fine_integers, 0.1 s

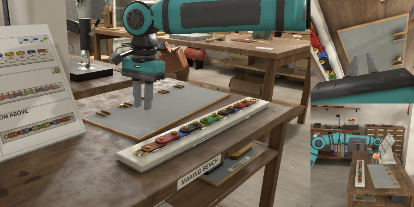R 862 -11 64, 0 0 -100, 98 -22 0, 25. Camera 512 704 333, 38 -87 -32, -91 -41 2
86194,-1067,6433,-24513,-19565,0,2452

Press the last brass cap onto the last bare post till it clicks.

92543,-5208,6323,-24564,-19571,-7,2452
